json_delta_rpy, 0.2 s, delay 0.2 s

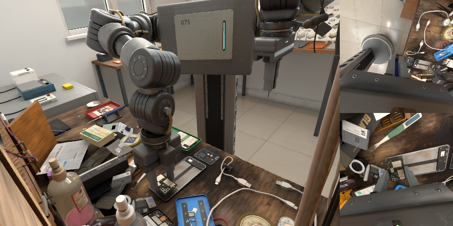R 590 -1 35, 3 -1 -100, -91 42 -4, 43. L 370 230 218, 0 0 -100, 91 -41 0, 8. Base. Camera 915 199 425, -80 -38 -47, -37 92 -11

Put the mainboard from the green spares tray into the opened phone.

{"right": {"position": {"x": -0.1, "y": 0.3, "z": -3.1}, "rotation": {"roll": -0.1, "pitch": -0.2, "yaw": 0.0}, "grip": 0.34}, "left": {"grip": 0.00}}
